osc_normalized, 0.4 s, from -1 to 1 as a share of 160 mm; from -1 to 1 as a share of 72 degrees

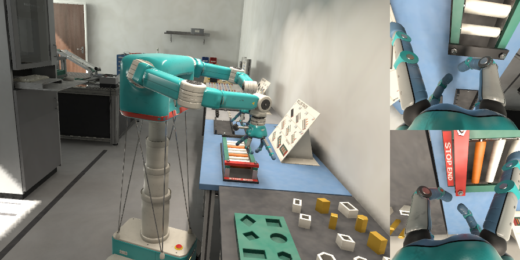R 551 -228 127, 0 1 -100, 51 86 1, 18, tips 0 -16 111, 96 0 109, 0 16 111, -97 0 108. L 436 200 128, 0 0 -100, -39 -92 0, 18, tips 0 16 111, 94 0 110, 0 -16 111, -94 0 111. Base. Camera 697 -1468 559, -30 91 -27, 94 33 6

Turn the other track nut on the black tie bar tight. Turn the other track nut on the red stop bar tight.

[-0.127, -0.258, 0.332, 0.001, -0.003, 0.000, 0.71, 0.000, 0.000, 0.000, 0.000, 0.000, 0.000, 0.000, 0.000, 0.000, 0.000, 0.000, 0.000, -0.123, 0.252, 0.332, 0.000, 0.000, 0.000, 0.71, 0.000, 0.000, 0.000, 0.000, 0.000, 0.000, 0.000, 0.000, 0.000, 0.000, 0.000, 0.000, 0.000, 0.000, 0.000]
